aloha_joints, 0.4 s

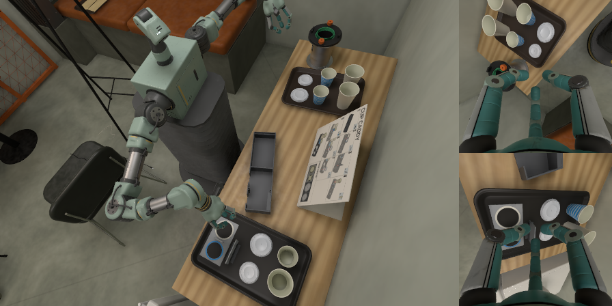R joints 30 79 -18 119 -138 104 -150, 443 -453 177, 40 1 -92, 79 -50 34, 22, tips 0 -19 147, 16 9 146, -17 9 146. L joints 93 81 -51 124 -134 136 -128, 383 410 352, 41 1 -91, -45 -87 -21, 27, tips 0 22 147, 19 -11 146, -19 -11 146. Torso joints 356. Base. Camera 662 -574 1130, -30 36 -89, 91 39 -15
[1.622, 1.408, -0.888, 2.161, -2.338, 2.378, -2.235, 0.19, 0.000, 0.022, 0.147, 0.019, -0.011, 0.146, -0.019, -0.011, 0.146, 0.522, 1.371, -0.312, 2.081, -2.406, 1.810, -2.620, 0.15, 0.000, -0.019, 0.147, 0.016, 0.009, 0.146, -0.017, 0.009, 0.146, 0.356, 0.000, 0.000, 0.000]

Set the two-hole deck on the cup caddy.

[1.606, 1.422, -0.887, 2.145, -2.326, 2.352, -2.243, 0.19, 0.000, 0.022, 0.147, 0.019, -0.011, 0.146, -0.019, -0.011, 0.146, 0.557, 1.355, -0.334, 2.091, -2.432, 1.844, -2.621, 0.16, 0.000, -0.019, 0.147, 0.017, 0.010, 0.146, -0.017, 0.010, 0.146, 0.356, -0.009, -0.057, -0.071]
